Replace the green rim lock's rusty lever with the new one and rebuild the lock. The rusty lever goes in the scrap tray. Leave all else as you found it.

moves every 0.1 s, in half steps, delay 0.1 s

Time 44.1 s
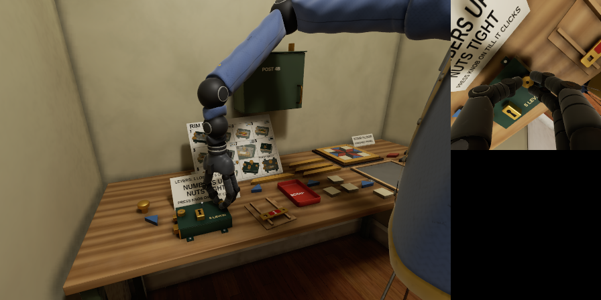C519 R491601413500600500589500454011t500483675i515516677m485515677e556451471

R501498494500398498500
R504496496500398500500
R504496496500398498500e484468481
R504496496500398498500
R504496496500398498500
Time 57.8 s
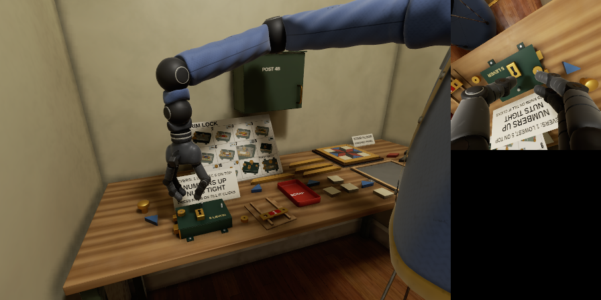C519 R464588403501600500406501533034t500471676i515527678m485528678e546468466

R470550499502544502500
R490546497500518502500
R502538498
R504528498
R500514498
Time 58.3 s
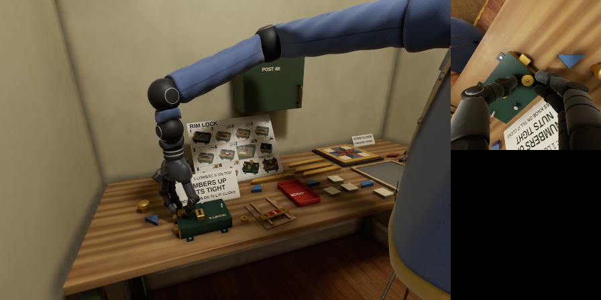C519 R459600403501600499419501558034t500471676i515527678m485528678e540475462

hold
R500498496
hold
hold
hold
Rt500505500i500496500m500495500
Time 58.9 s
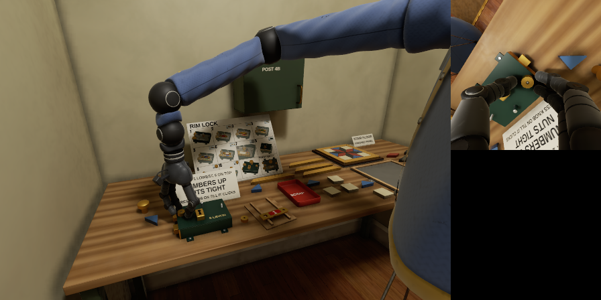C519 R459602403500600500419501558034t500471676i515527678m485528678e540477462

hold
Rt500505500i500496500m500495500
Rt500505500i500496500m500495500
Rt500504500i500496500m500495500
Rt500504500i500496500m500495500
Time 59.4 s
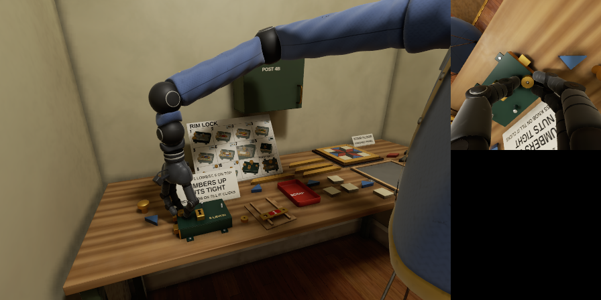C519 R459602403500600500419501558021t500478676i515522678m485521678e540477462

Rt500504500i500496500m500495500
Rt500499500i500495500m500501500
Rt500506498i500496499m500495498
Rt500516493i500489495m500488495
Rt500519491i500487494m500485494
Rt500518492i500487495m500487495
R500496498500474500500t500519491i500485494m500486494
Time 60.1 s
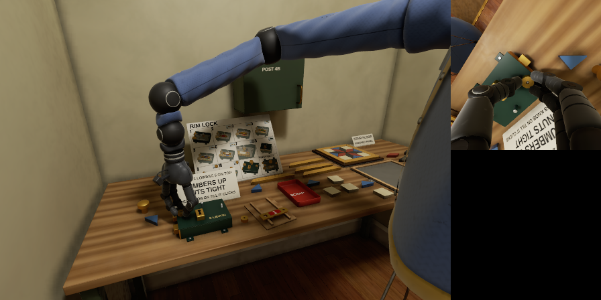C519 R459602403501600500419501558013t500482676i515518677m485516677e540477462

R500496498500434500500t500518493i500487495m500487496
R500496500500408500500t500516493m500488496e491462493
R500496500500400500500t500518492i500486495m500487495
R500496498502398498500t500521490i500483493m500484494e482460484
R498496498500398498500t500524488i500481492m500482492
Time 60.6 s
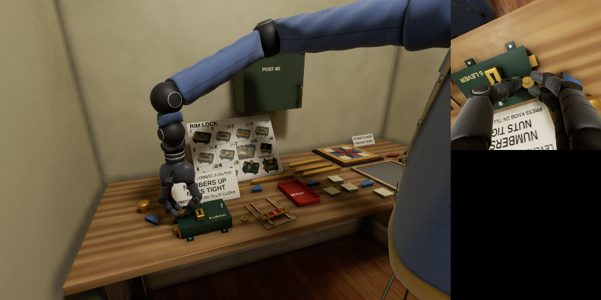C519 R459602403500600500400500504012t500482676i515518677m485516677e539470461

R498496498500396500500e487460485
R500496498500396500500i500483493m500483493
R498496496500394500500e482458478
R498496496500394498500
R498494496500394498500
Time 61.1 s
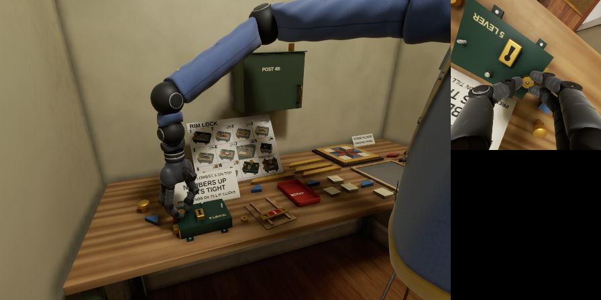C519 R459602404500600500438500422011t500482675i515517677m485516677e535459457

R497496494500394498500e482462476
R497496494500394500500
R499496494500396500500e481458472
R499496494500394498500
R499496494500394498500e479460466
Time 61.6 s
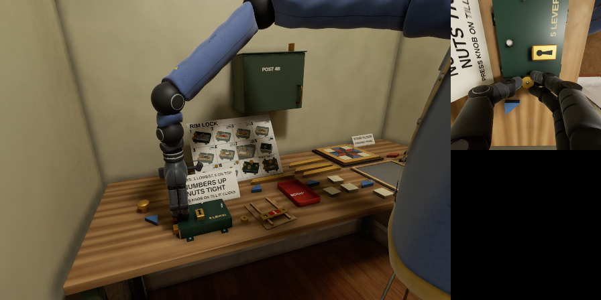C519 R458602404500600500528500404011t500482676i515517677m485516677e531448450

R499496492500392500500
R499494492500394500500e478458460
R499494492500390498500e476456454
R499496492500390498500e476460454
R501496492500390500500e478462454
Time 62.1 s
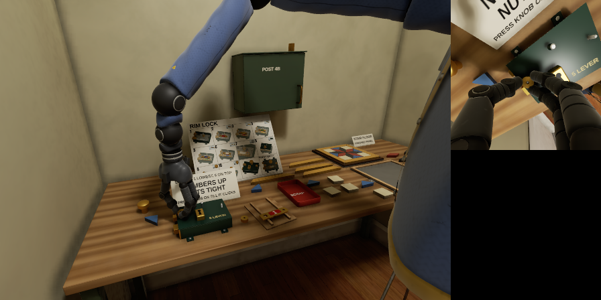C519 R458602403501600500595499469011t500483675i515517677m485516677e525436440

R501494494500390500500e478464452
R501494494500390500500
R501496494500392500500
R502494496500396500500t500523489i500481492e482480461
R502494496500400500500e490492481
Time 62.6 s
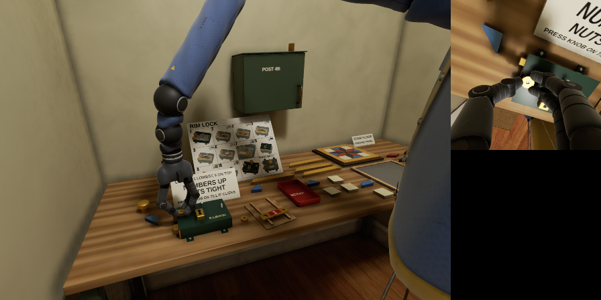C519 R458602402500600500577500563011t500483675i515518677m485516677e520426427

R502496496500400500500e498502496
R502496498500402500500e500506504
R502494498500404500500e498508502
R500496498500404500500e498506502
R500496498500418500500e498506502
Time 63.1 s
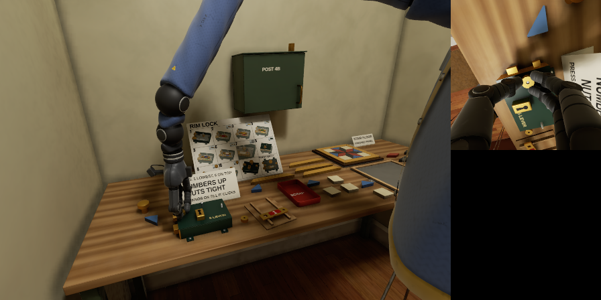C519 R459602402500600500498500600011t500483675i515517677m485516677e519424425

R498494498502452500500
hold
hold
Rt500520491i500484493m500485494e506514518
Rt500508497i500493498m500494498e508520525
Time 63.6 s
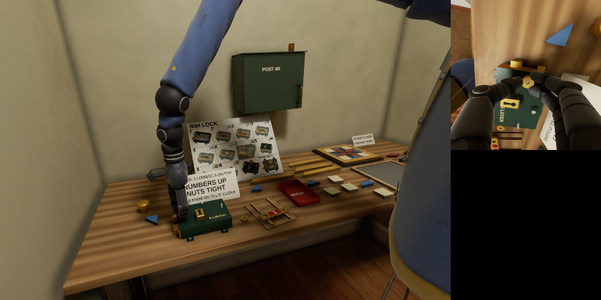C519 R459602402501600500461500592011t500483675i515517677m485516677e518424424

R498496498t500499500i500501500m500501500e511520527
R498496496500508500500t500498500i500502500m500502500e508520525
R498496496500546500500t500498500i500503500m500503500
R496498496500586500500t500497500i500504500m500503500
R498498498500608500500t500494500i500505500m500506500
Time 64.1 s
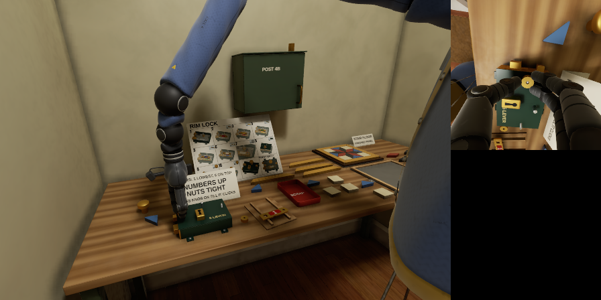C519 R459601402501600500473500596017t500480676i515519678m485519678e521428431

R500498498500612502500m500506499
R500498498500610502500i500503501m500505500e518548543
R500500498500606500500t500498500i500502500m500502500
R498498498500606500500
R498498500500606500500t500499501i500501500
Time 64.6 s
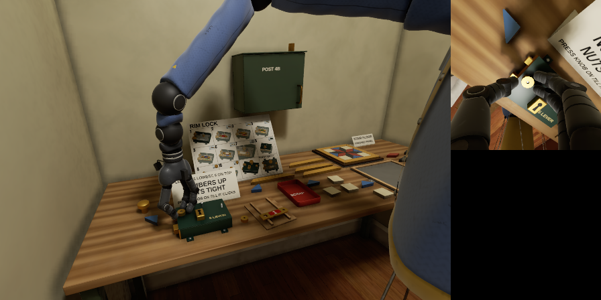C519 R458601402501600500565500576029t500474676i515525678m485526678e527440443

R500498500502606500500e515548531
R500498500502604500500
R500498498502604500500e512542523
R502500500500606502500
R502498500500606502500
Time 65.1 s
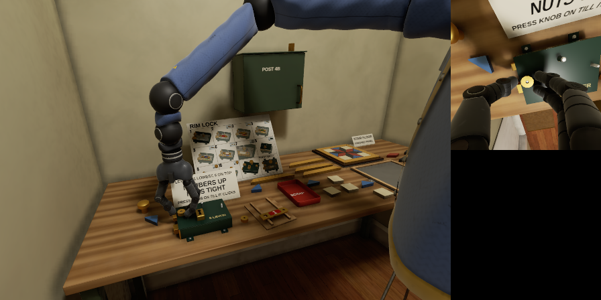C519 R458601403501600500599499490031t500473677i515526678m485526678e532451452

R502500500500606500500e512548519
R502498500502606500500
R502498498502604500500
R502498498500598500500
R502500498500590500500e507528509
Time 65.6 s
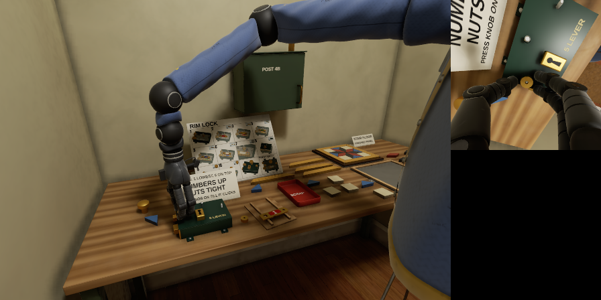C519 R458601404500600500548500412030t500473677i515525678m485526678e536463458

R502498498500590500500e505514506
R502496496502594500500
R504498496502598500500
R502498498500602502500
R504500498500602502500
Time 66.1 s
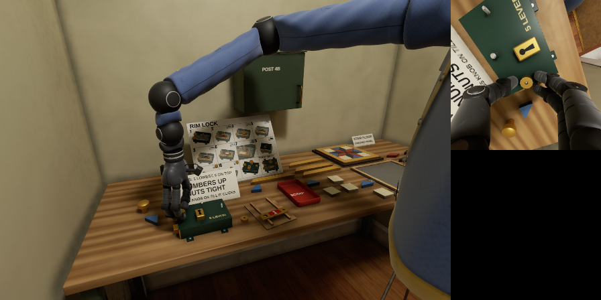C519 R459601403501600500466500406030t500473677i515525678m485526678e538470460

R504498496500602500500e505534506
R501498494502600500500
R499498494502602500500e504528502
R502500496500600500500
R500496498500600502500
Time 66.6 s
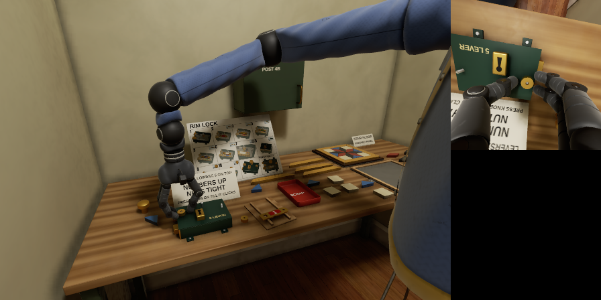C519 R459602403501600500404501471030t500473677i515525678m485526678e541480463

R502500496500600500500e508538503
R499498494502600500500
R499498494502586500500
R499498494500548502500
R500498498500516502500
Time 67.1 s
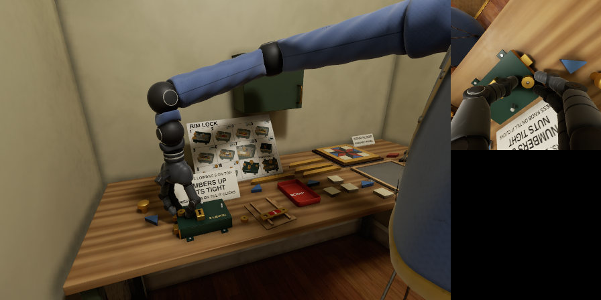C519 R459602402501600500417501555030t500473677i515525678m485526678e542488463

hold
hold
Rt500506500i500495500m500496500e494482499
hold
Rt500506500i500495500m500496501
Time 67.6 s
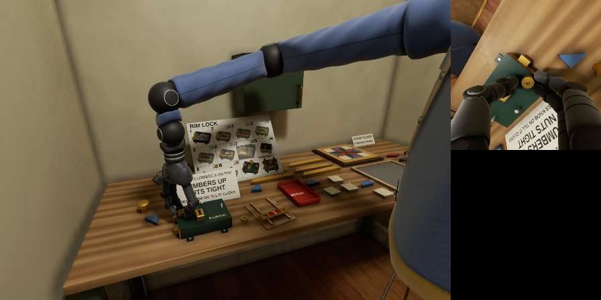C519 R459602402500600500421500561028t500474677i515525678m485525678e543488463

Rt500506500i500495500m500496500
Rt500506500i500495500m500495500
R500498498500494500500t500501500i500495500m500495500
R500498498500460498500i500500499m500495500e491482495
R502498500500422498500t500507497i500496498m500497498
